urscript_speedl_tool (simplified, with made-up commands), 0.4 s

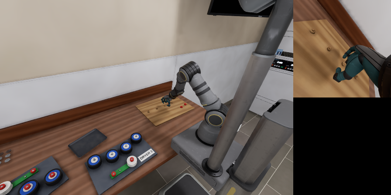R 179 657 976, 0 100 0, -60 0 80, 23, tips 13 15 90, 14 64 91, 6 37 62. Base. Camera 1540, 1 51 86, 100 -3 0

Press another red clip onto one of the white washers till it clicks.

speedl(in_tool([-0.150, 0.070, 0.063, 0.00, -0.01, 0.08]), a=5)
rq_move(182)
set_thumb([0.000, 0.000, 0.000])
set_index([0.000, 0.000, 0.000])
set_middle([0.000, 0.000, 0.000])
set_base([0.000, 0.000, 0.000])
